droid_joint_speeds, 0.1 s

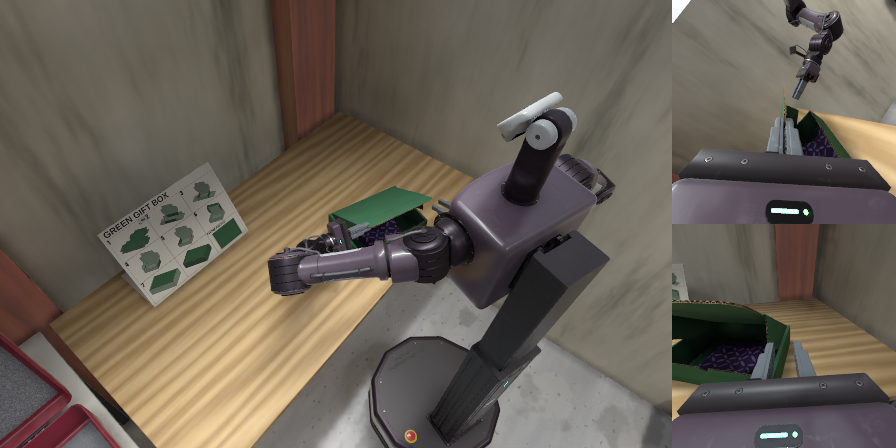R joints 4 59 -85 118 68 -10 30, 394 -179 930, 96 19 -20, 20 -98 4, 26. L joints 70 61 -126 92 33 60 9, 406 126 987, -3 -100 0, -54 1 -84, 2. Torso joints 808. Base. Camera -292 684 2073, 54 -34 -77, -52 -85 1

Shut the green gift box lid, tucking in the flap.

[0.23, 0.58, 0.08, 0.39, -0.67, -0.37, 0.20, 0.76, 0.00, 0.00, 0.00, 0.00, 0.00, 0.00, 0.00, 1.00, 0.000, 0.000, 0.000, 0.00]
